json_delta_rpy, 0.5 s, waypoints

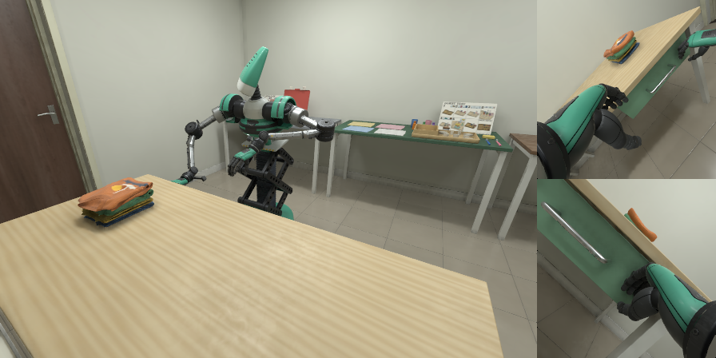R 656 -168 660, 65 10 -76, 72 26 65, 22, tips 14 28 124, 21 65 126, 4 65 125, -12 65 122, -27 68 109. L 509 182 837, 22 -9 -97, -90 36 -24, 75, tips 15 -2 124, 21 -91 126, 4 -92 125, -13 -92 122, -28 -92 108. Base. Camera 1412 941 1286, -78 -50 -38, -54 84 -1

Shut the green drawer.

{"right": {"position": {"x": 7.2, "y": -0.6, "z": -0.1}, "rotation": {"roll": -0.1, "pitch": 0.1, "yaw": 0.1}, "grip": 0.24, "thumb": {"thumb_x": 0.0, "thumb_y": -0.2, "thumb_z": 0.0}, "index": {"index_x": 0.0, "index_y": 0.2, "index_z": 0.0}, "middle": {"middle_x": -0.8, "middle_y": 2.1, "middle_z": -0.5}, "ring": {"ring_x": 0.2, "ring_y": 3.0, "ring_z": 0.7}, "little": {"little_x": -0.1, "little_y": 0.0, "little_z": 0.0}}, "left": {"position": {"x": 0.3, "y": 0.1, "z": -0.2}, "thumb": {"thumb_x": 0.0, "thumb_y": 0.3, "thumb_z": 0.0}, "index": {"index_x": 0.0, "index_y": -0.2, "index_z": 0.0}, "middle": {"middle_x": 0.0, "middle_y": -0.2, "middle_z": 0.0}, "ring": {"ring_x": 0.0, "ring_y": -0.2, "ring_z": 0.0}, "little": {"little_x": -0.3, "little_y": -1.3, "little_z": -0.5}}, "base": {"forward": 0.0, "left": -0.2, "turn_left": 0.0}}
